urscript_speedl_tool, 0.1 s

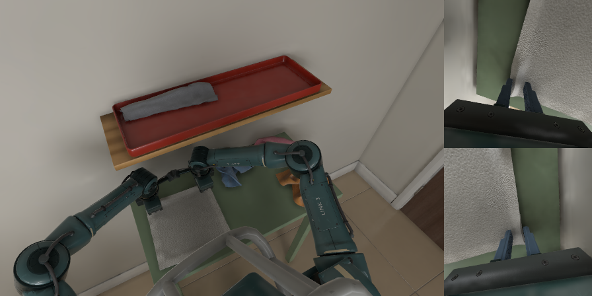R -90 811 538, -9 98 18, -44 -20 88, 24. L -249 810 458, -10 98 19, 43 21 -88, 24. Base. Camera 836, -1 75 67, 100 1 0

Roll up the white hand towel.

speedl(in_tool([0.001, -0.015, -0.071, 0.09, -0.01, -0.01]), a=5) # right
rq_move(186) # right
speedl(in_tool([0.003, 0.009, -0.071, -0.09, -0.03, 0.01]), a=5) # left
rq_move(184) # left
set_base([0.000, 0.000, 0.00])
